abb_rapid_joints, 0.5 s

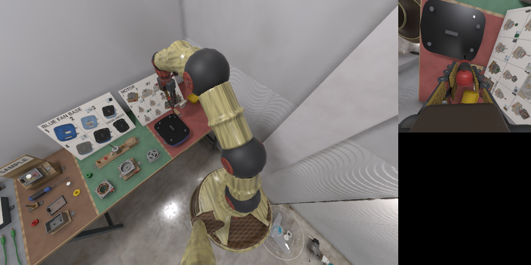R joints -13 22 23 74 0 59 -115, 677 147 1048, 1 0 -100, 79 62 1, 30. Torso joints 230. Camera 42 172 1704, 47 -16 -87, -32 -95 0
MoveAbsJ [-12.9,22.4,22.7,74.4,-0.3,59.5,-114.9], vmax, fine, tool0;
g_MoveTo 30.4;
Set_torso [230.2];

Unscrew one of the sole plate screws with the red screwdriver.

MoveAbsJ [-12.8,22.0,21.8,74.0,0.0,61.7,-113.2], vmax, fine, tool0;
g_MoveTo 1.2;
